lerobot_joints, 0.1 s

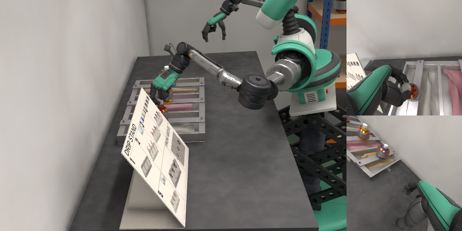R joints 129 83 -89 121 95 -74 17, 482 -274 187, 1 0 -100, 92 40 1, 74, tips 15 2 125, 24 91 126, 7 91 125, -10 40 66, -21 39 59. L joints 114 76 -85 111 61 -91 86, 559 386 143, 14 -11 -98, -62 -79 0, 16, tips 16 -32 123, 24 -63 125, 6 -62 125, -11 -43 56, -22 -42 51. Torso joints 149. Base. Camera 20 1769 845, 30 -84 -46, -95 -30 -7
{"right_j1.pos": 128.7, "right_j2.pos": 83.0, "right_j3.pos": -88.6, "right_j4.pos": 120.9, "right_j5.pos": 95.0, "right_j6.pos": -74.1, "right_j7.pos": 16.9, "right_grip.pos": 77, "right_thumb_x.pos": 14.7, "right_thumb_y.pos": 1.8, "right_thumb_z.pos": 124.6, "right_index_x.pos": 23.5, "right_index_y.pos": 91.1, "right_index_z.pos": 125.5, "right_middle_x.pos": 6.8, "right_middle_y.pos": 91.1, "right_middle_z.pos": 125.2, "right_ring_x.pos": -9.8, "right_ring_y.pos": 40.0, "right_ring_z.pos": 66.3, "right_little_x.pos": -21.0, "right_little_y.pos": 38.8, "right_little_z.pos": 59.4, "left_j1.pos": 114.4, "left_j2.pos": 75.7, "left_j3.pos": -84.5, "left_j4.pos": 110.6, "left_j5.pos": 61.1, "left_j6.pos": -91.1, "left_j7.pos": 86.4, "left_grip.pos": 16, "left_thumb_x.pos": 16.1, "left_thumb_y.pos": -32.3, "left_thumb_z.pos": 123.4, "left_index_x.pos": 24.0, "left_index_y.pos": -63.5, "left_index_z.pos": 125.2, "left_middle_x.pos": 6.4, "left_middle_y.pos": -62.5, "left_middle_z.pos": 124.8, "left_ring_x.pos": -10.5, "left_ring_y.pos": -43.3, "left_ring_z.pos": 55.6, "left_little_x.pos": -22.1, "left_little_y.pos": -41.8, "left_little_z.pos": 50.7, "t1.pos": 148.6, "forward.pos": 0.0, "left.pos": 0.0, "turn_left.pos": 0.0}

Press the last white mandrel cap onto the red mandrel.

{"right_j1.pos": 128.6, "right_j2.pos": 82.9, "right_j3.pos": -88.6, "right_j4.pos": 120.8, "right_j5.pos": 95.0, "right_j6.pos": -74.1, "right_j7.pos": 16.9, "right_grip.pos": 78, "right_thumb_x.pos": 14.7, "right_thumb_y.pos": 1.6, "right_thumb_z.pos": 124.6, "right_index_x.pos": 23.5, "right_index_y.pos": 91.3, "right_index_z.pos": 125.5, "right_middle_x.pos": 6.8, "right_middle_y.pos": 90.5, "right_middle_z.pos": 125.3, "right_ring_x.pos": -9.8, "right_ring_y.pos": 40.1, "right_ring_z.pos": 66.2, "right_little_x.pos": -20.7, "right_little_y.pos": 38.7, "right_little_z.pos": 59.5, "left_j1.pos": 114.1, "left_j2.pos": 75.7, "left_j3.pos": -84.7, "left_j4.pos": 110.6, "left_j5.pos": 60.9, "left_j6.pos": -90.8, "left_j7.pos": 86.6, "left_grip.pos": 1, "left_thumb_x.pos": 19.1, "left_thumb_y.pos": -51.3, "left_thumb_z.pos": 117.4, "left_index_x.pos": 22.1, "left_index_y.pos": -52.0, "left_index_z.pos": 121.3, "left_middle_x.pos": 6.1, "left_middle_y.pos": -56.2, "left_middle_z.pos": 122.5, "left_ring_x.pos": -10.7, "left_ring_y.pos": -43.6, "left_ring_z.pos": 55.4, "left_little_x.pos": -21.6, "left_little_y.pos": -41.8, "left_little_z.pos": 50.6, "t1.pos": 148.5, "forward.pos": -0.1, "left.pos": -0.1, "turn_left.pos": 0.0}
